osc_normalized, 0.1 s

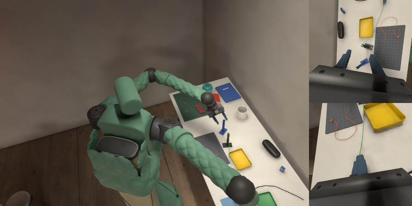R 71 -666 24, 63 37 -68, 50 -87 0, 0. L 392 -513 282, -11 -50 -86, -36 82 -44, 55. Camera -723 -627 1695, 60 33 -73, 33 -93 -15

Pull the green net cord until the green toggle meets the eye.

[0.002, -0.003, -0.001, 0.000, 0.000, 0.000, 0.71, 0.000, 0.000, 0.000, 0.000, 0.000, 0.000, 0.00]
